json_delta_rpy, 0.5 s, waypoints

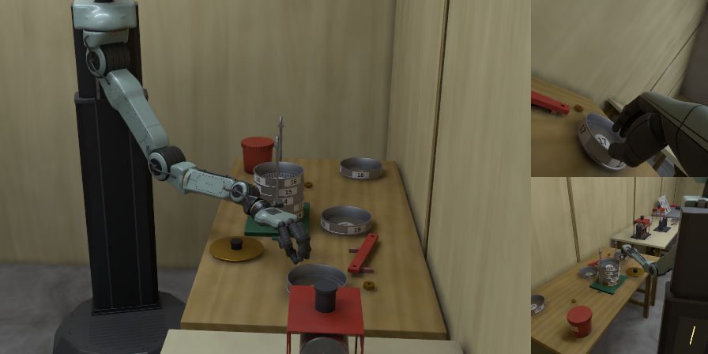R 773 487 71, 53 24 -81, 74 33 59, 20, tips 20 37 149, 30 76 149, 9 76 150, -13 49 80. Base. Camera 2535 28 985, -92 19 -35, 20 98 0

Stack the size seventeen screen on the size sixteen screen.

{"arm": {"position": {"x": -0.9, "y": 1.2, "z": -40.4}, "rotation": {"roll": -0.5, "pitch": 0.2, "yaw": 0.0}, "thumb": {"thumb_x": 0.1, "thumb_y": 1.5, "thumb_z": -0.5}, "index": {"index_x": 0.0, "index_y": -0.3, "index_z": 0.0}, "middle": {"middle_x": 0.0, "middle_y": -0.3, "middle_z": 0.0}, "ring": {"ring_x": 0.0, "ring_y": 0.1, "ring_z": -0.2}}}
